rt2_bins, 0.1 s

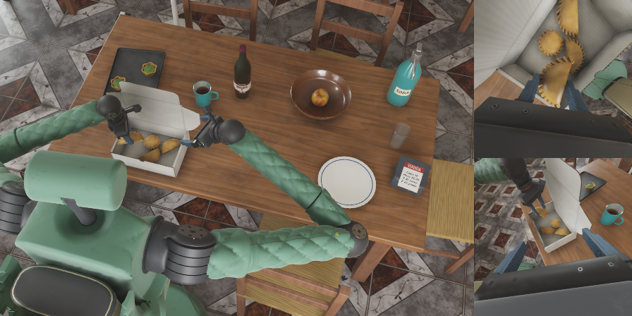R 584 -75 307, 25 75 -61, 95 -31 0, 110. L 606 215 115, 8 -15 -99, -89 -46 0, 50. Base. Camera -309 -484 1809, 48 13 -87, 27 -96 0

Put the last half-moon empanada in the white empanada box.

0 128 128 128 128 128 128 0 128 128 121 128 128 128 143 128 128 128
